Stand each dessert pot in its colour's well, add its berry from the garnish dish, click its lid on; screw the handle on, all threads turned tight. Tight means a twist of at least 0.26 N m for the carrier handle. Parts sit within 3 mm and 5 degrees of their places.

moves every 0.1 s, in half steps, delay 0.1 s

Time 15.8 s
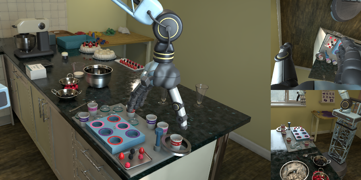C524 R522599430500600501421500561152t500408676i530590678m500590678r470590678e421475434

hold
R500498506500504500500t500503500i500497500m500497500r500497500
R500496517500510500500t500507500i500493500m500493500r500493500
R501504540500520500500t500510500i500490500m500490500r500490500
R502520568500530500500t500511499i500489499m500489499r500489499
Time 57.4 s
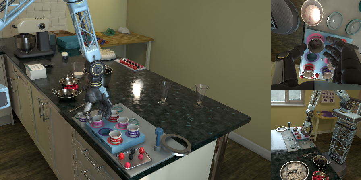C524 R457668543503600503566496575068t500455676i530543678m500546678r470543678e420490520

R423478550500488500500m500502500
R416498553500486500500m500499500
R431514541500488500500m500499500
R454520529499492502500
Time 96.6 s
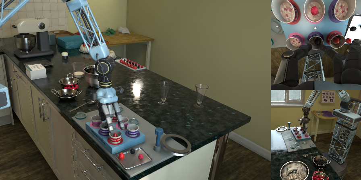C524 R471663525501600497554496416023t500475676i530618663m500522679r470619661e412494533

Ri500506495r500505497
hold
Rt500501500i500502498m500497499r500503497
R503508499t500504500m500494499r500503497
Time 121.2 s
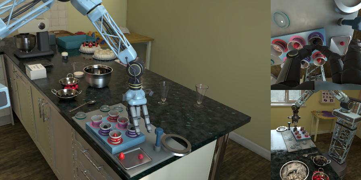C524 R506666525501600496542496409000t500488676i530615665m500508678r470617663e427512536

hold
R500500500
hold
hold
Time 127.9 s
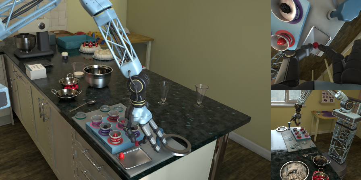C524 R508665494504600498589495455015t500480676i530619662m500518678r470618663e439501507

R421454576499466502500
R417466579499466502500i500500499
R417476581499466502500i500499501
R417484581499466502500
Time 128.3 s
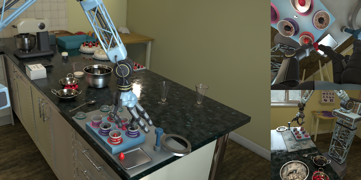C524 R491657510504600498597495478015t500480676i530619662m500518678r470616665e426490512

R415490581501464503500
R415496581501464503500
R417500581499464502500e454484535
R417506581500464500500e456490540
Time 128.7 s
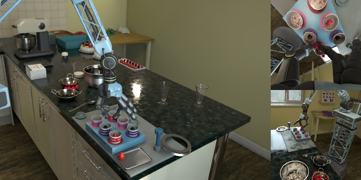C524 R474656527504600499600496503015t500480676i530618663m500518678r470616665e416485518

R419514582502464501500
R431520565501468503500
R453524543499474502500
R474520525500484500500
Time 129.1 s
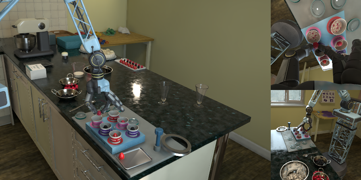C524 R460660540504600500596496526015t500480676i530617663m500518678r470616665e410486525

hold
hold
hold
hold
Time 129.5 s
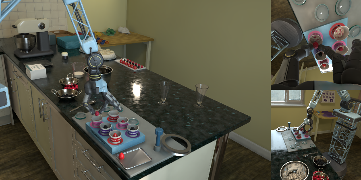C524 R459661542504600500596496529015t500480676i530617663m500518678r470616665e411486525

R500512500
R498522499
R500528500
R500524500
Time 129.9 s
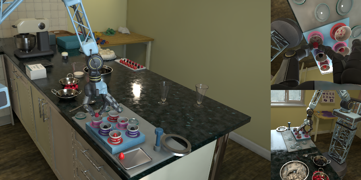C524 R459665542504600500596496529015t500480676i530617663m500518678r470616665e413489526

R500518500
R500512500
R500506500
hold
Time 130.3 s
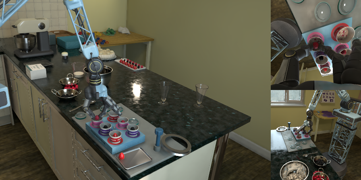C524 R459668542504600500596496529015t500480676i530617663m500518678r470616665e415491527

hold
hold
R500500500500498500500m500498499r500504497
Rt500501500m500499500r500501499
R500500500500498500500t500499500m500501500r500500501
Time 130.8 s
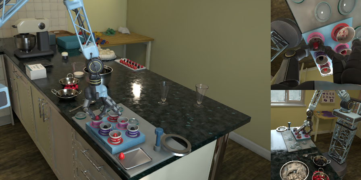C524 R459668542504600500595496530015t500480676i530617663m500518678r470617664e415491527

Rr500499501
Rt500498500m500501500r500498502
R500498500t500498500m500501500r500497502
R500490500t500497500m500502500r500499500
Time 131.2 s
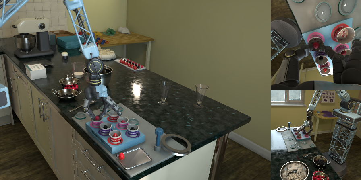C524 R459668542504600500595496530017t500479676i530617663m500519678r470616664e415491527

R500482500
R500478500t500499500i500503498r500508494
R498480499i500505496r500510492
R500486500i500505496r500507494
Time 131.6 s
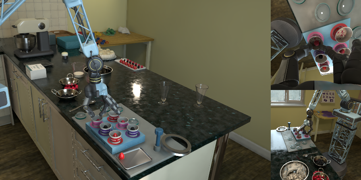C524 R459664542504600501595496530021t500477676i530620662m500521678r470613667e413488526

Ri500503497r500505496
Ri500504497r500506495
Rr500506495
Rt500502500m500497500r500508493
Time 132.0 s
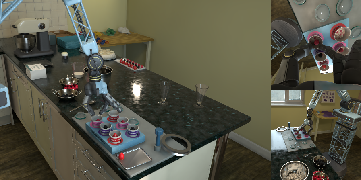C524 R459663542504600500595496530021t500477676i530623659m500521678r470617663e412487526

R501502498500494500500t500505500m500494500
R501506498500486500500
R503510499500478500500t500505500m500494500
R504512499500472500500t500505500m500494499
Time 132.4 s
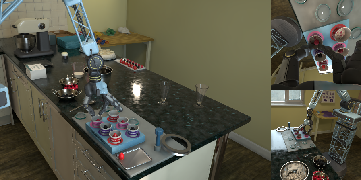C524 R459664542504600501593496536012t500481676i530625657m500516679r470622659e414488525

R506512500500468500500t500505500m500494499
R504512499500468500500t500505500m500494500
R504510499500474500500t500505500m500495500
R503508499502480501500t500505500
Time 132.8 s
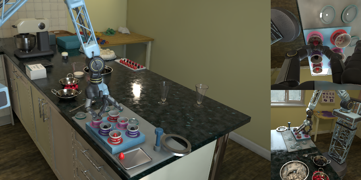C524 R460666541504600501583496556000t500486676i530625657m500509678r470622659e418490523

Rt500505500
Rt500502499i500498502m500496498r500501499
Ri500496504r500499500
Rt500501499i500495505m500495498
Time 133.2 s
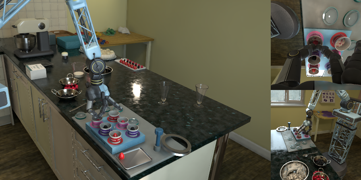C524 R460667541503600502579496561000t500488676i530624657m500508678r470622659e419490521

Rt500502499i500496503m500496499r500500499
R502508501i500499501r500502498
R502516501i500499500
R502516501i500498501
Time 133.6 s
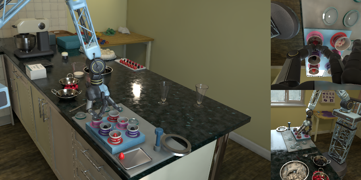C524 R460668541503600502579496561000t500488676i530620661m500508678r470616664e420491521

R502508501i500498501
R497502501i500499501
R494502504
R492502506
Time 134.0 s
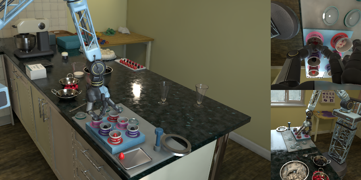C524 R460669542503600502579496561000t500488676i530618662m500508679r470616664e421492522

R492500506
hold
R499498502
R500492500
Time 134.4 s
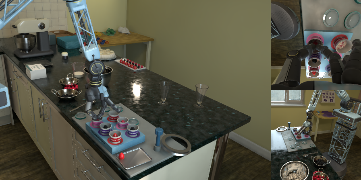C524 R459669543503600502579496561000t500488676i530618663m500508679r470616664e420492523

R500484500
R498468499
R498456499
R499466497
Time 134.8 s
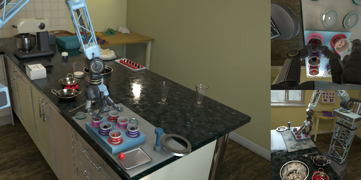C524 R459665543504600502579496561000t500488676i530618663m500508679r470616664e417487521

hold
hold
hold
R506488489r500505496
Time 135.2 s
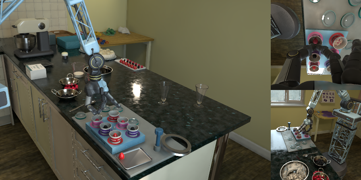C524 R459662542503600502579496561000t500488676i530618663m500508679r470616664e416486520

R514476477t500498500i500501499m500501499
R532476452500502500500t500491500i500505496m500510500
R545486431500504500500t500486500i500507494m500516500r500505496
R555496415500506500500t500487500m500515500r500505496
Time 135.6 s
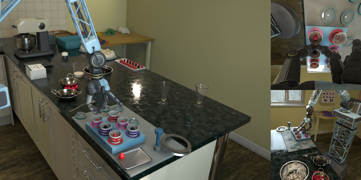C524 R463658536504600502580496560005t500484676i530620661m500512678r470620662e418483513

R556504412m500510500r500505496
R557510410500504500500
R557516410500504500500
R556520412500504500500
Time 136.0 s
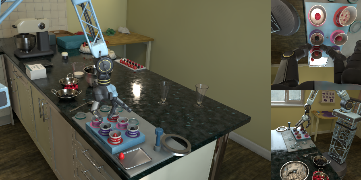C524 R474659518504600502582496557028t500473676i530625657m500525678r470624658e427485500

R556524413500504500500
R556528413499504497500
R553534415499504497500
R553538421501504498500
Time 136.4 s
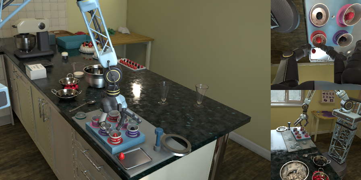C524 R486665499504600502583496555028t500473676i530625657m500525678r470625657e437491489

R546542427500504500500
R533542448
R519536471500502500500
R506522489
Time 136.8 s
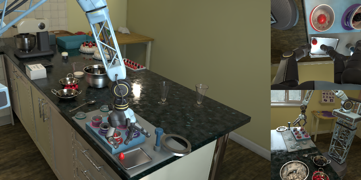C524 R494673486504600502584496553028t500473676i530625657m500525678r470625657e446498481

hold
hold
hold
R498510499
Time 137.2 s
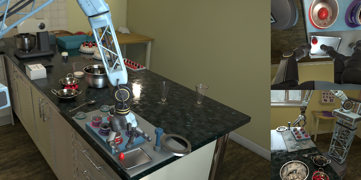C524 R495675486504600502585496553028t500473676i530625657m500525678r470625657e447499480

R496520499
R496530499
R498530499
R496526499
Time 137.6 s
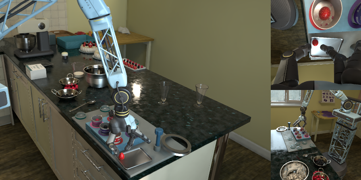C524 R494679485504600502585496553028t500473676i530625657m500525678r470625657e449503480

R498518499
R500508500
hold
hold
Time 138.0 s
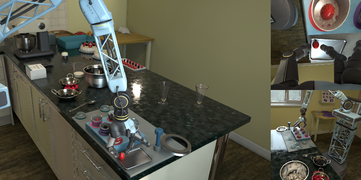C524 R494683485504600502585496553028t500473676i530625657m500525678r470625657e451505480

Rt500502500m500498500
Rt500505500m500494500
hold
Rt500505500m500494500
Rt500505500m500494500
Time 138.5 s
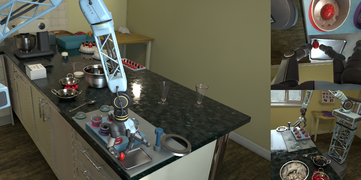C524 R494683485504600502585496553019t500477676i530625657m500519678r470625657e451505480

Rt500505500m500494500
Rt500501499m500498499
Rt500501499i500497502m500497498r500497502
R500498500i500495504r500496503
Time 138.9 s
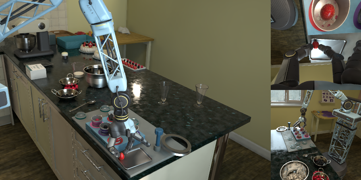C524 R494682485504600502585496553015t500479676i530624657m500517678r470624657e451505480

R500480500i500495504r500495504
R499458502500498500500i500497503m500498499r500496503
R497430516500492500500
R492414535500484500500i500498502r500498502e445436523
